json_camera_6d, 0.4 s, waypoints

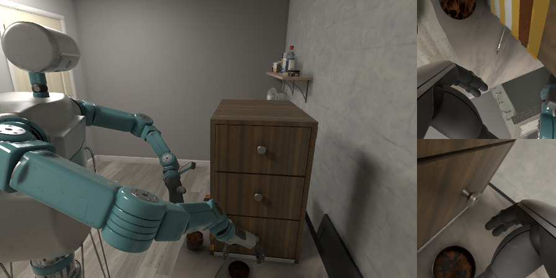R 107 379 767, 0 88 47, 100 2 -4, 93, tips 15 -7 124, 21 101 125, 4 101 125. L -84 224 786, 32 11 -94, 6 -99 -10, 93, tips 15 7 124, 21 -101 125, 4 -101 125. Camera 667, 0 -95 -30
{"right": {"position": [0.107, 0.379, 0.767], "rotation": [0.039, -0.467, 0.883, 0.999, 0.017, -0.035], "gripper": 0.093, "thumb": [0.015, -0.007, 0.124], "index": [0.021, 0.101, 0.125], "middle": [0.004, 0.101, 0.125]}, "left": {"position": [-0.084, 0.224, 0.786], "rotation": [0.945, 0.022, 0.326, 0.057, -0.993, -0.099], "gripper": 0.093, "thumb": [0.015, 0.007, 0.124], "index": [0.021, -0.101, 0.125], "middle": [0.004, -0.101, 0.125]}}

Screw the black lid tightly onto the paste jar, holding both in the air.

{"right": {"position": [0.103, 0.431, 0.799], "rotation": [0.044, -0.467, 0.883, 0.999, 0.006, -0.046], "gripper": 0.093, "thumb": [0.015, -0.007, 0.124], "index": [0.021, 0.101, 0.125], "middle": [0.004, 0.101, 0.125]}, "left": {"position": [-0.084, 0.224, 0.786], "rotation": [0.945, 0.021, 0.325, 0.056, -0.993, -0.099], "gripper": 0.093, "thumb": [0.015, 0.008, 0.124], "index": [0.021, -0.101, 0.125], "middle": [0.004, -0.101, 0.125]}}
